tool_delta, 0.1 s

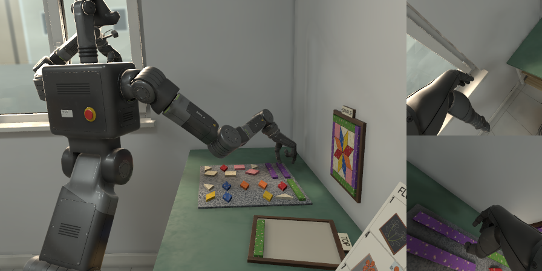R 348 460 1381, 0 100 -1, 100 0 -7, 25, tips 15 19 124, 15 75 126, 7 43 74, -10 40 66, -21 39 60. L -428 49 1611, 0 100 0, -39 0 -92, 96, tips 15 12 123, 21 -106 124, 4 -106 125, -13 -107 122, -28 -104 102. Base. Camera 527, -1 23 97, 100 4 0

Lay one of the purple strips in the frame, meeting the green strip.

R532495516500501497499t500501500i500499500m500500500r500500500l501500499 L500500500500500500500 B500500500
